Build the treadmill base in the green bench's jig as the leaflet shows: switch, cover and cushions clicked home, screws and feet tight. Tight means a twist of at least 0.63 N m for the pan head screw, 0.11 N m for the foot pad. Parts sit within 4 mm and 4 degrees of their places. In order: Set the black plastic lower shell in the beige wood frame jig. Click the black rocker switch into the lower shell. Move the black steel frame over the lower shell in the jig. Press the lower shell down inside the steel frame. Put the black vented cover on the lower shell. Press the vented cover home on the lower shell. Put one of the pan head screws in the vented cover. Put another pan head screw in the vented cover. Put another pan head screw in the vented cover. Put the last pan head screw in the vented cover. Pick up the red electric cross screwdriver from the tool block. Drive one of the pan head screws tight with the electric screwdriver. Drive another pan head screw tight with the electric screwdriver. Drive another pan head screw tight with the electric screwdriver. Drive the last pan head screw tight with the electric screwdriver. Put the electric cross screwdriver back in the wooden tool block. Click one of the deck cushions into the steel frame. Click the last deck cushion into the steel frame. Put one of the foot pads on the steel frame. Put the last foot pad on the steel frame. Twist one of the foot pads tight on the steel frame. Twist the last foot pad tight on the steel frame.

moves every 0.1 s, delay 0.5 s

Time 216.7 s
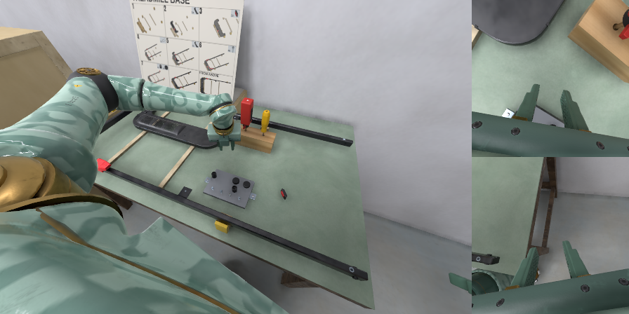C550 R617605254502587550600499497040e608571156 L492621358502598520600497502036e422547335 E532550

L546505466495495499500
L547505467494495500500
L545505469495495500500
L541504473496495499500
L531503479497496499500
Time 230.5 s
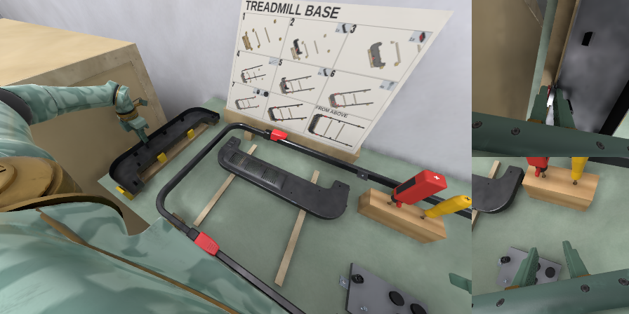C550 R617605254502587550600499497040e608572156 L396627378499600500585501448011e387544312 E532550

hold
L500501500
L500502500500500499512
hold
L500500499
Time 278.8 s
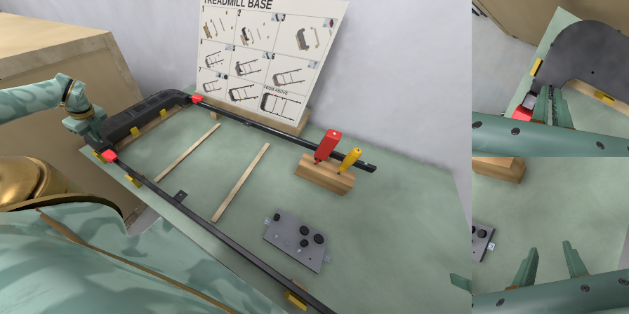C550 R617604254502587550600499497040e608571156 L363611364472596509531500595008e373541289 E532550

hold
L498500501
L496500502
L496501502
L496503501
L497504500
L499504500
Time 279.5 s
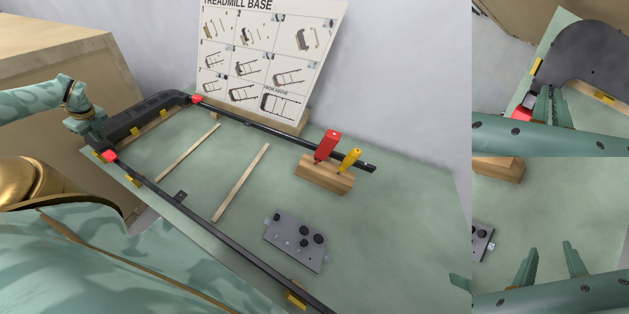C550 R617605254502587550600499497040e608571156 L363612364472596508530500595008e374542290 E532550

L500504500
L500504500
L500503500
L500502500
hold
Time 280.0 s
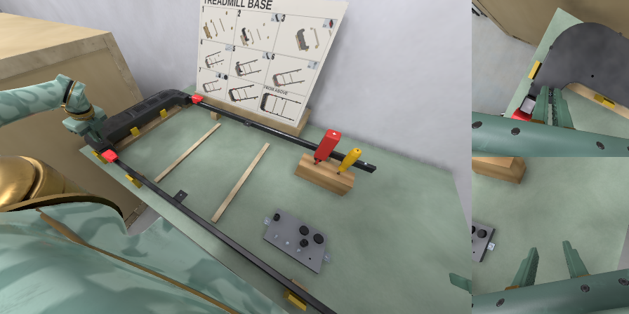C550 R617605254502587550600499497040e608571156 L361613365473596508530500595008e374542291 E532550

hold
L500500499
L500500499499500500500
hold
hold
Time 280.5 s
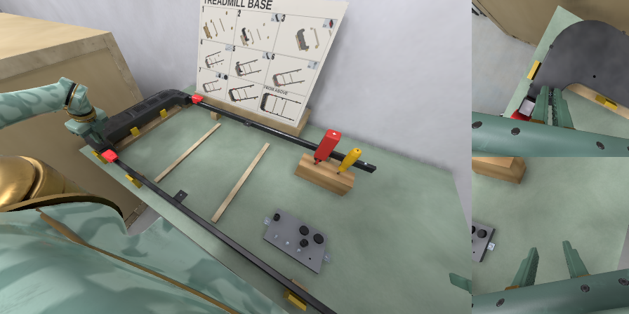C550 R617605254502587550600499497040e608571156 L361615365472596508530500595008e374542291 E532550

L500502500
L500505500
L500507500
L500506500
hold
hold
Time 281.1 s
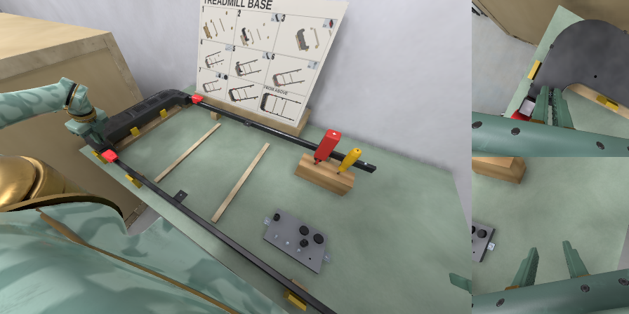C550 R617605254502587550600499497040e608571156 L361615365472596508530501595008e374542292 E532550

hold
hold
L500500500500500500512
hold
hold
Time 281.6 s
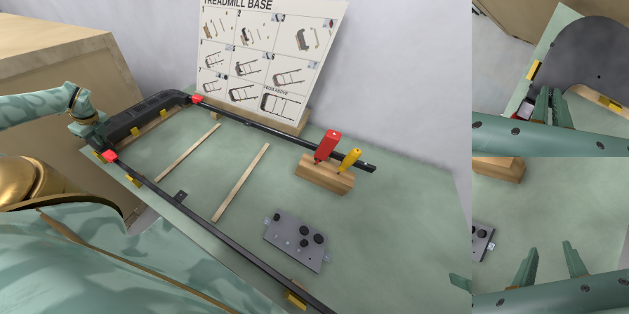C550 R617605254502587550600499497040e608571156 L361618365472596508530501595008e375543293 E532550

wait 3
L500496499
L501493499
L503489498
L505487498
L509487496500503500500
L515489493500506500500
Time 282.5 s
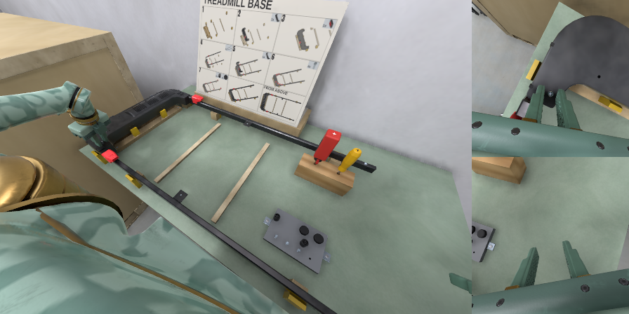C550 R617605254502587550600499497040e608571156 L361618365472596508530501595020e375543293 E532550

L528489487499511500500
L540489481499515500500
L548492478498517500500e495498484
L552496478498518500500
L555499479498519500500
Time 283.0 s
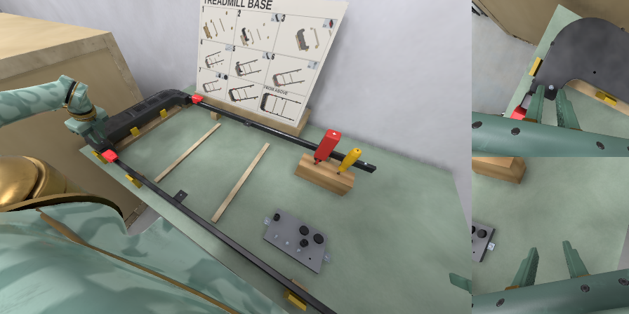C550 R617605254502587550600499497040e608571156 L363613365473596508531501595020e374542290 E532550

L557500480498519499500
L558501486498519499500
L558501494498519499500e507504522
L559501504498519499500
L559500511498519499500
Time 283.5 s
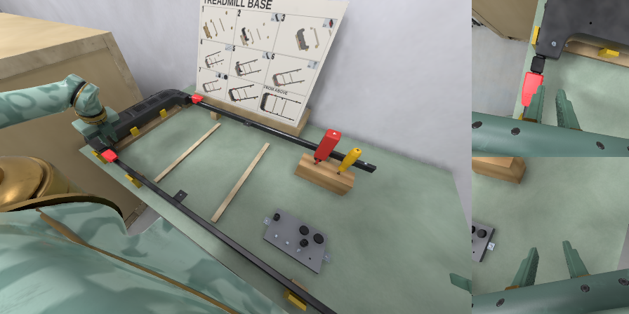C550 R617605254502587550600499497040e608571156 L383608355475596514555503584020e371540283 E532550

L559500513498519500500
L559500511499519500500
L559500505499519499500
L559500498499519499500
L558500490499519499500
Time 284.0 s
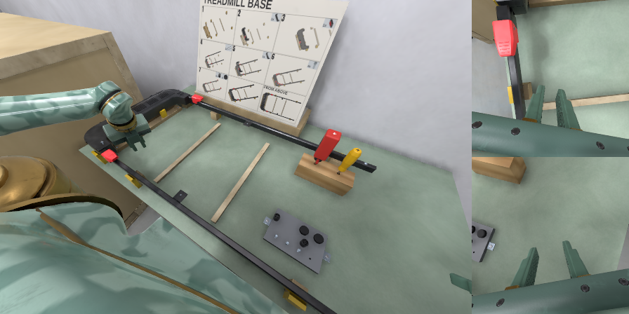C550 R617605254502587550600499497040e608571156 L413608350480596519580504560020e374540290 E532550

L558499485499519499500
L558499483498519499500e533503531
L558500482498519500500e539501532
L558500482499519500500
L557500481499519499500
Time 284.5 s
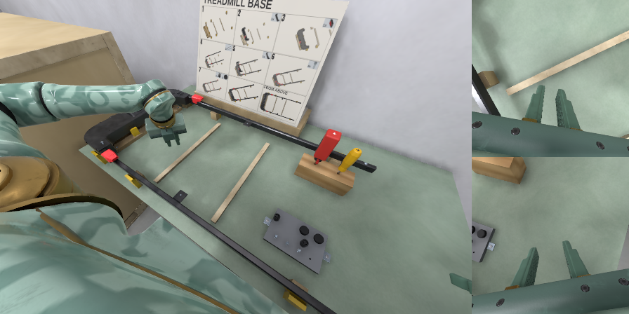C550 R617605254502587550600499497040e608571156 L443608354487597522595506530020e386542311 E532550

L557499481498519499500
L555499479498519499500
L552499473499518499500
L547500466499518499500
L542500460498519499500
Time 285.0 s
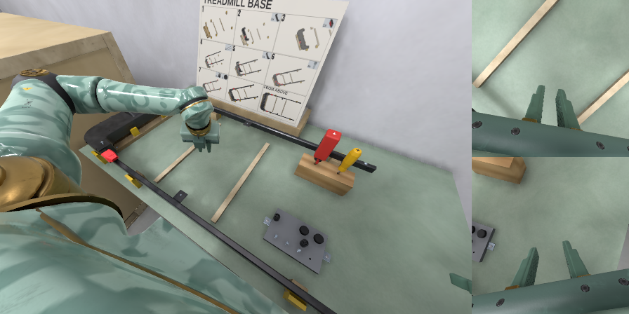C550 R617605254502587550600499497040e608571156 L473608345495597522600506496020e405544328 E532550

L539500455498519499500
L537499452499519499500
L536500452499519499500e549500501
L536500452498519500500
L536502452498519500500
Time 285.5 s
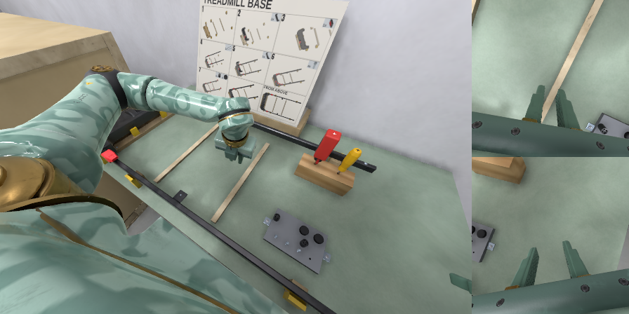C550 R617605254502587550600499497040e608571156 L501608333503598521593505463020e430546338 E532550

L534507453498519499500
L531515453498518499500
L527523454498518499500
L524529455498519499500
L522531457499518499500
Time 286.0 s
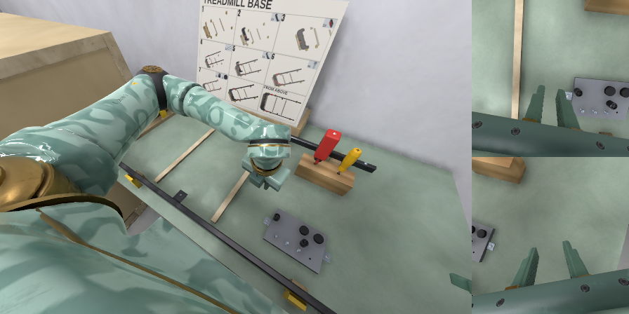C550 R617605254502587550600499497040e608571156 L520608309509598516575504434020e455547339 E532550

L520529461499517499500
L515522470499513499500
L510515480499509499500
L504507491
L501503497
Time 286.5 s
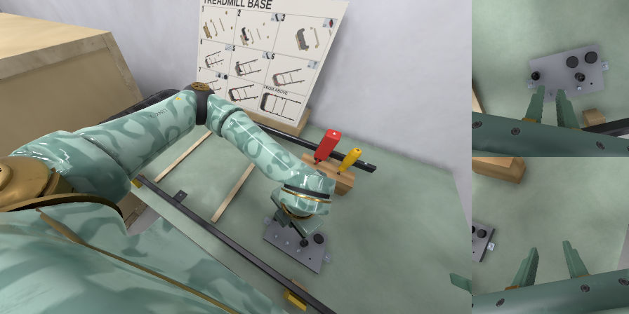C550 R617605254502587550600499497040e608571156 L536617285514599509549501413020e479554331 E532550

hold
hold
hold
hold
L500504501
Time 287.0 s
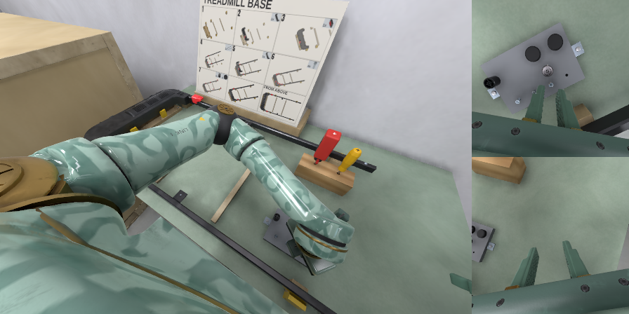C550 R617605254502587550600499497040e608571156 L543627271516599505530500405020e490561323 E532550

L501509501
L502515501500500501500
L503518500
L503516500
L501510500
L500505500
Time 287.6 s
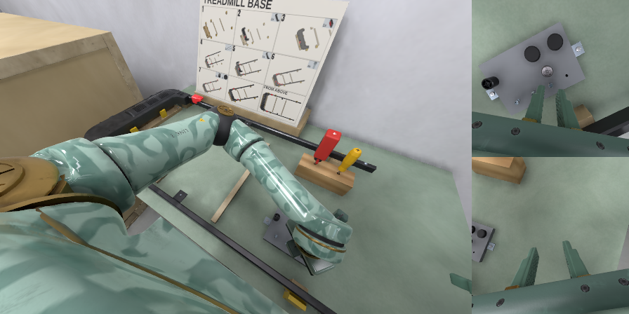C550 R617605254502587550600499497040e608571156 L543629271516599505530500405020e489562323 E532550

hold
hold
L500499500500500500480
hold
hold
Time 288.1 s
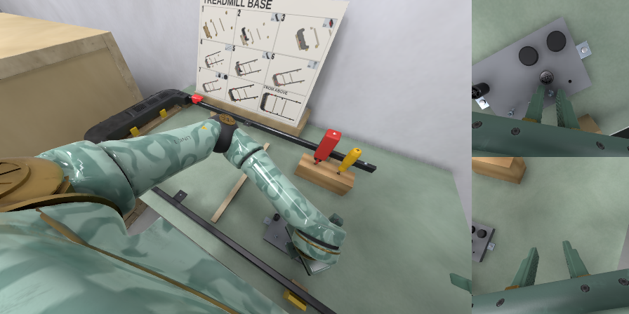C550 R617605254502587550600499497040e608571156 L544636271515599505530500405020e489566322 E532550

hold
hold
hold
L500495499
L500490499
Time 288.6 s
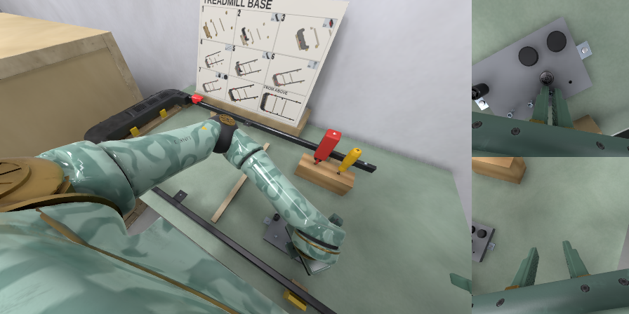C550 R617605254502587550600499497040e608571156 L544636271515599505531500405008e489567322 E532550

L500485500
L499483500
L497482502500498500500
L494480505500496500500
L489471510500493500500
L485461515500489500500
L482457520500487500500
L480460524500487500500
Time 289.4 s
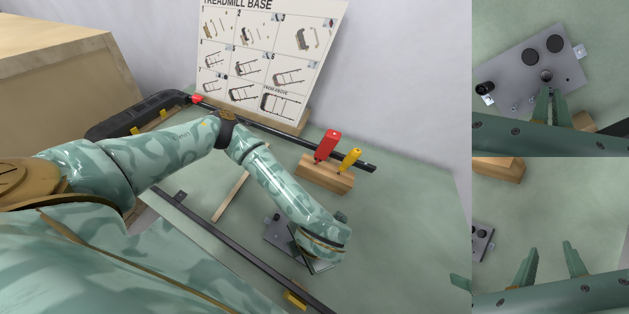C550 R617605254502587550600499497040e608571156 L544631271515599505530500405008e490563323 E532550

L477472533500487500500
L475484541500486501500
L473493548500486501500
L473498551500486501500
L473500552500486500500
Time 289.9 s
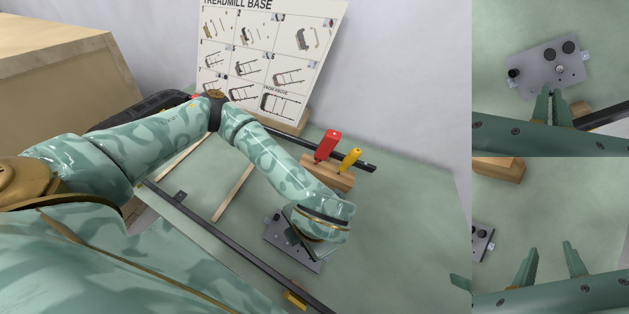C550 R617605254502587550600499497040e608571156 L539615277515599507544499410008e484554329 E532550

L473500552500486500500
L471500551501487500500
L468500548501486501500
L463500541501486501500
L457500534500486500500
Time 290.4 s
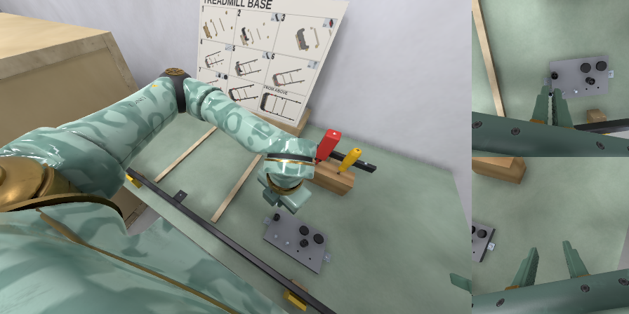C550 R617605254502587550600499497040e608571156 L526606299513599510564499423008e462548338 E532550

L451500529500487500500
L447500526500487500500
L447500524501487501500
L447500523500486501500
L447500523500486501500
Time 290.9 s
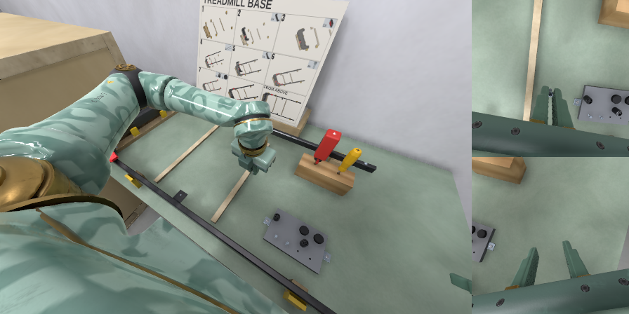C550 R617605254502587550600499497040e608571156 L510606324510599513581499442008e436546339 E532550

L446499524500486500500
L446499523500487501500
L446500523500487501500
L446500521501486501500
L445500518501486500500
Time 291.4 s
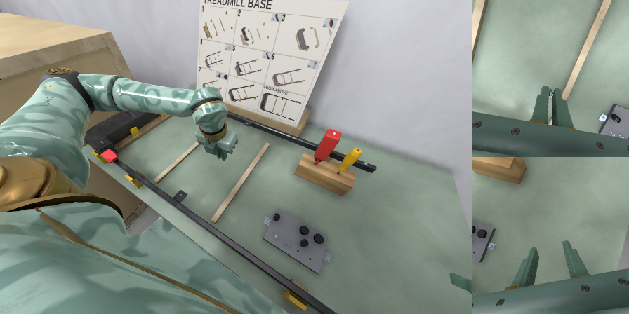C550 R617605254502587550600499497040e608571156 L487607336507599515592499460008e408545330 E532550

L444500512500487500500
L443500508500487500500
L442499504500486501500
L441499503500486501500e481497465
L442499503500487501500
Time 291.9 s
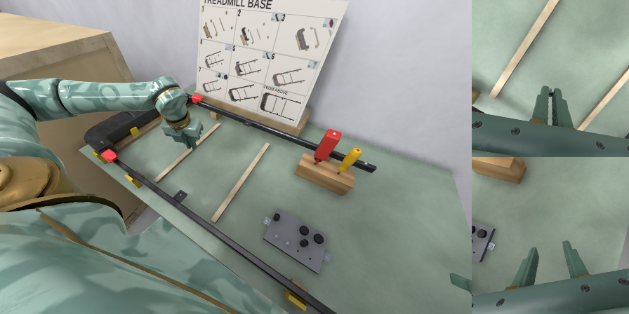C550 R617605254502587550600499497040e608571156 L456607349503599516599499486008e388542314 E532550

L443500505500487500500
L444500510500486500500
L446500517500486501500
L448500523500486501500e500501500
L450500528501487501500e503504509
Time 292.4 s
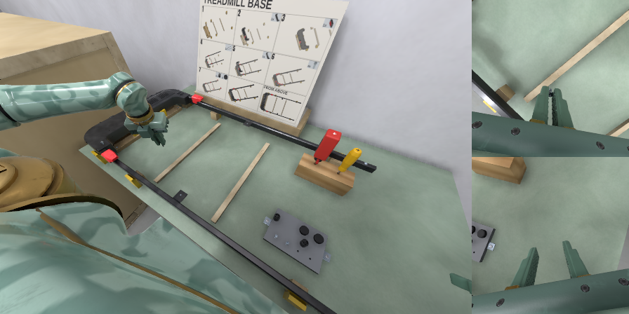C550 R617605254502587550600499497040e608571156 L426606353499599516599499511008e376539295 E532550

L450499530501487501500e505504514
L451499530500487501500e507503517
L451500529500486501500e510503524
L452502530501486501500e512504527
L454507528501487501500
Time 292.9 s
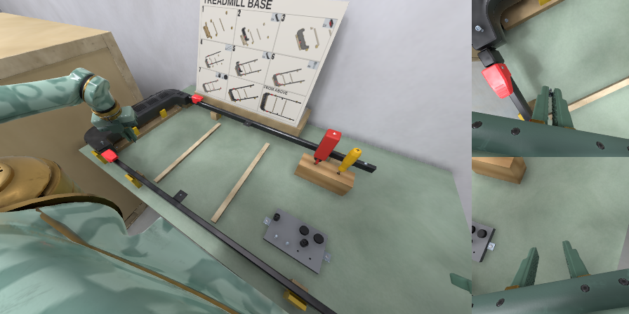C550 R617604254502587550600499497040e608571156 L398607360495599515594499535008e373538287 E532550

L459510525501489501500
L470510519501491501500
L481508513501494501500
L491504507500497501500
hold
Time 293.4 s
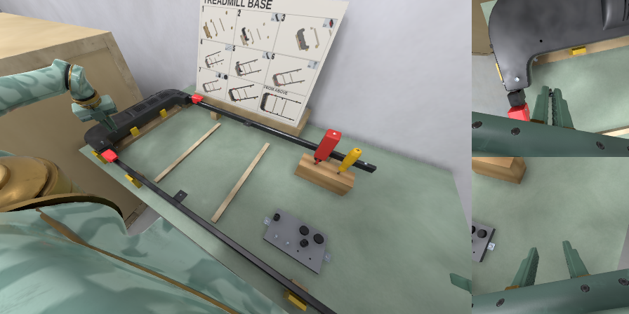C550 R617605254502587550600499497040e608571156 L375607374492599513584500554008e377540297 E532550

L501500501
hold
hold
hold
L501500500
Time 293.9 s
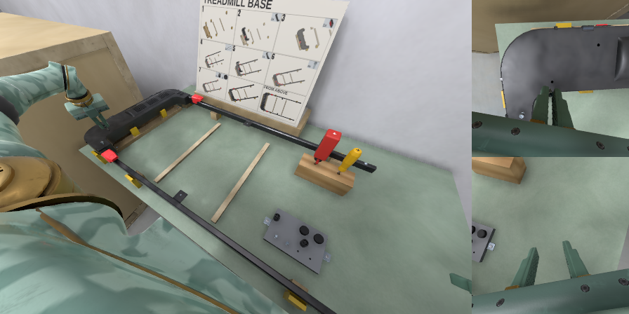C550 R617605254502587550600499497040e608571156 L358611384490599513574499567008e385543309 E532550

L501501499
hold
hold
hold
hold
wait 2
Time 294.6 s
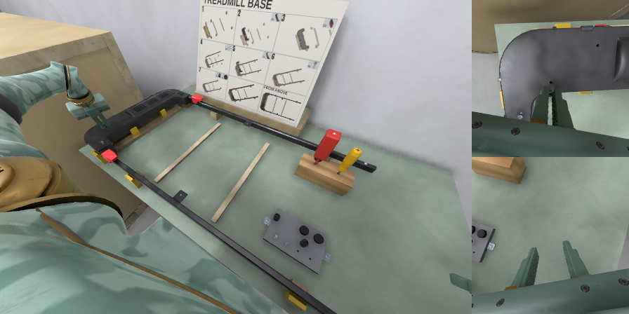C550 R617605254502587550600499497040e608571156 L358612384489599512574500567008e385543310 E532550

L499500502
L497500503
L496501505499500501500
L495502505
L497503503499500501500
L498504501
L499504500
L500504500
L500504500
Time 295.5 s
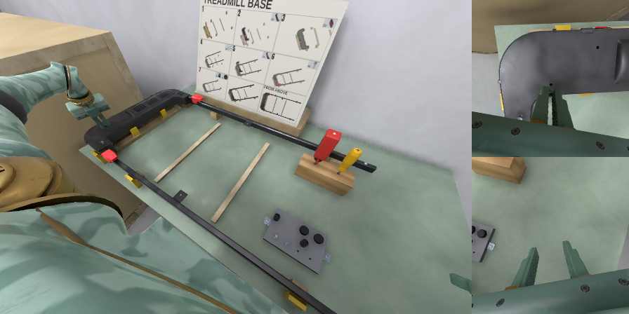C550 R617605254502587550600499497040e608571156 L357612385489599512574500567008e387543312 E532550

L500503500
hold
hold
hold
hold
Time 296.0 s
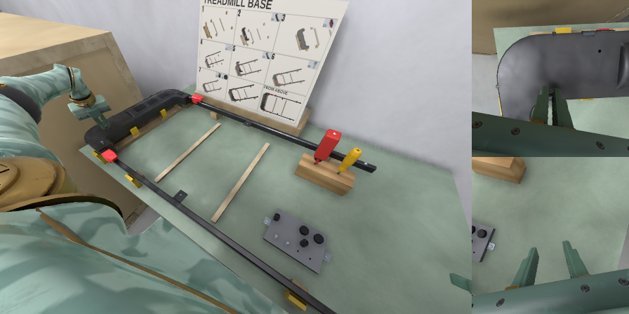C550 R617605254502587550600499497040e608571156 L356614386488599511574501567008e389545315 E532550

hold
L499499499
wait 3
L500502500
L500505500
L500507500
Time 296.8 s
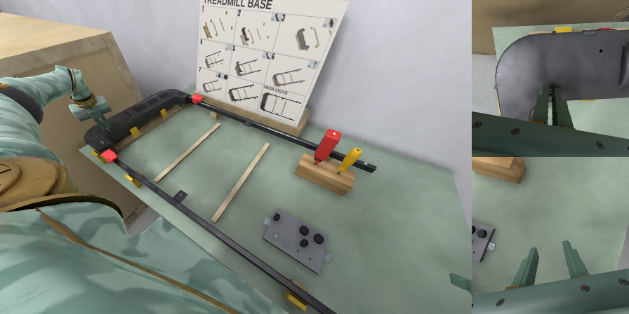C550 R617605254502587550600499497040e608571156 L356615386488599511574501567008e389545315 E532550

L500506500
L500503500
hold
hold
L500500499500500500512
hold
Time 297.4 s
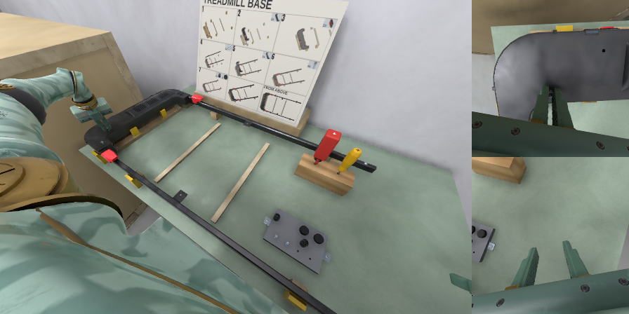C550 R617605254502587550600499497040e608571156 L356617386488599511574501567008e390546315 E532550

hold
hold
hold
hold
L500496500
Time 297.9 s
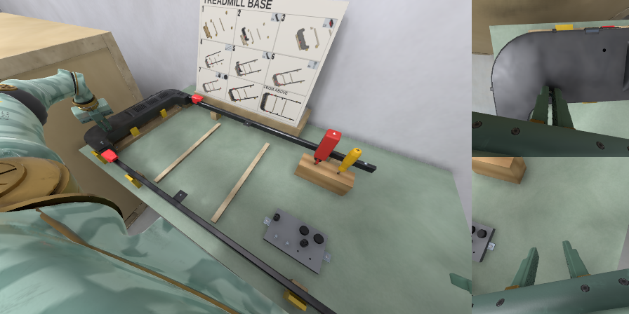C550 R617605254502587550600499497040e608571156 L356618386488599511574501567019e390546316 E532550

L500492499
L501488499
L503487498
L508491495500503500500
L514497491500506500500
L524502485501511499500
L534503480501516499500
L541503476501519499500
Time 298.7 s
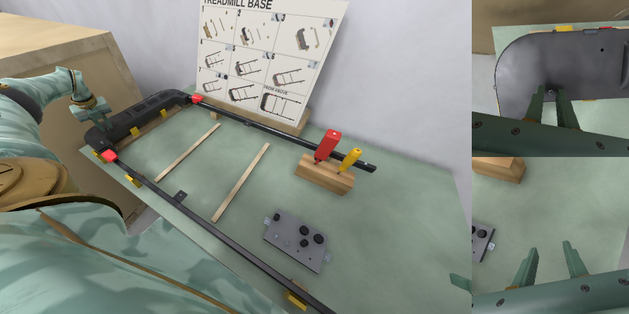C550 R617605254502587550600499497040e608571156 L357615386488599511574501567020e389545314 E532550

L544503475500521498500e484496473
L544504474500521498500e487499475
L545504474500521498500
L545504474500521498500
L545504474500521498500
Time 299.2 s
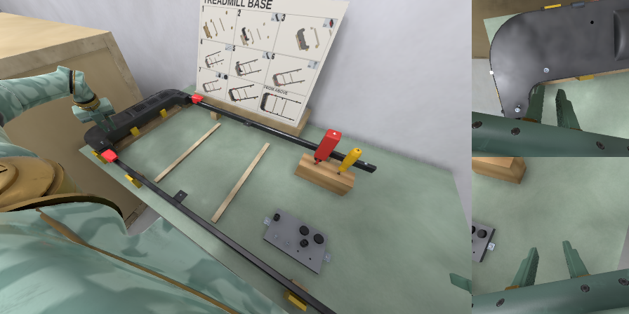C550 R617605254502587550600499497040e608571156 L366614380490599514583501555020e380541303 E532550

L546504476500521498500
L547504478500521498500
L548504482500521498500e501503502
L550505485500521498500
L551505487500521499500
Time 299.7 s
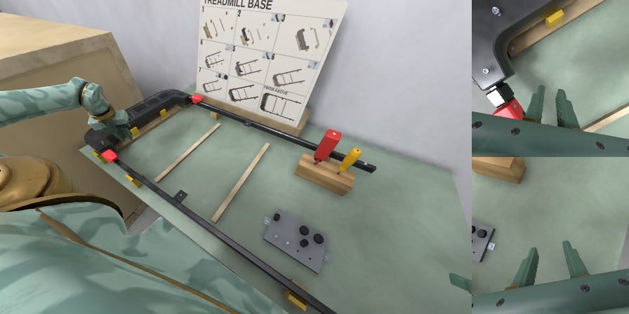C550 R617605254502587550600499497040e608571156 L389616367497598517598499522020e374540291 E532550

L550505487500520499500
L550504486501520498500
L550504486501521498500
L550504487501521499500
L550504486500520499500
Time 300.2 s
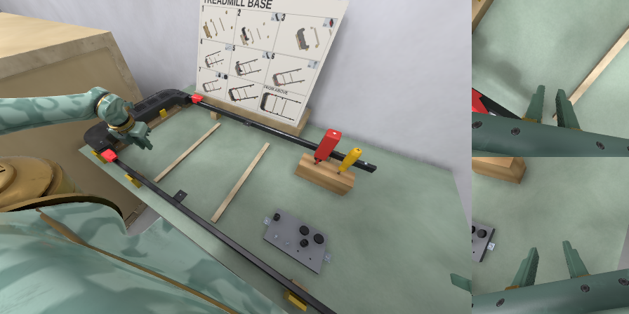C550 R616604254502587550600499497040e608571156 L413617357506598518599497484020e374539290 E532550

L550503485500520498500
L550502484500521498500
L549502483501521499500
L549503483501520499500e525505530
L549503483501520498500e530505530
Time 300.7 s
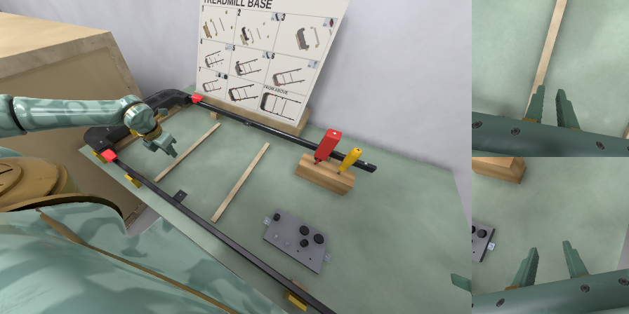C550 R616604254502587550600499497040e608571156 L439620350514598515586496450020e378540300 E532550

L549501484501521498500
L548503482500521499500
L549503483500520499500
L549502483500520498500
L548502482501520498500
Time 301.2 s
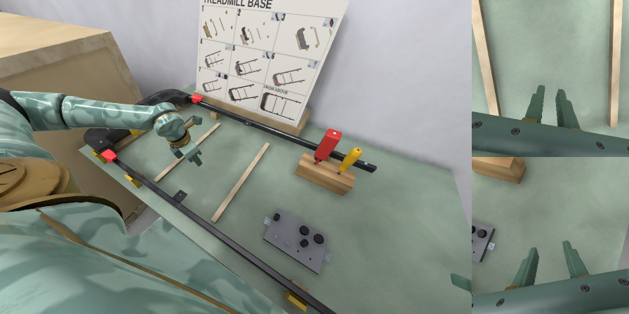C550 R616604254502587550600499497040e608571156 L465622341520598509562495422020e389545314 E532550

L545502479501520498500
L543502476501521498500
L537502469501521498500e539504513
L531503462501520499500
L528502458501520499500
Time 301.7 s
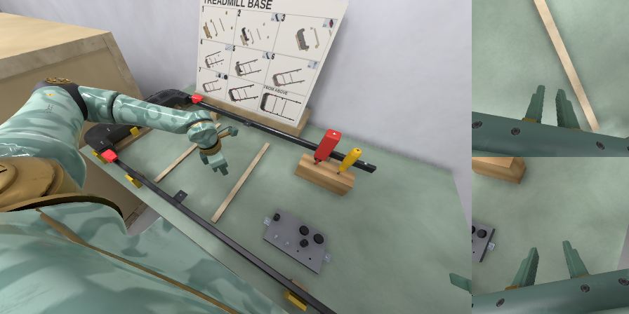C550 R617605254502587550600499497040e608571156 L488623334524597503533495406020e408549329 E532550

L527502455500520498500
L526503455500520498500
L525503455500521499500
L525503455501521499500
L525503455501520499500
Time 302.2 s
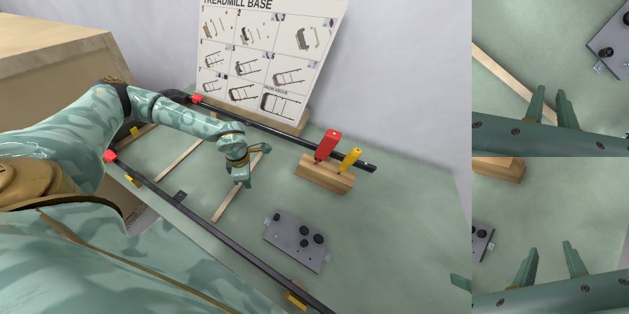C550 R616604254502587550600499497040e608571156 L511625319526596494493496400020e429552337 E532550

L525502457500519498500
L523502461500518498500
L517502470500514499500
L511501479500509499500
L505500490500505499500
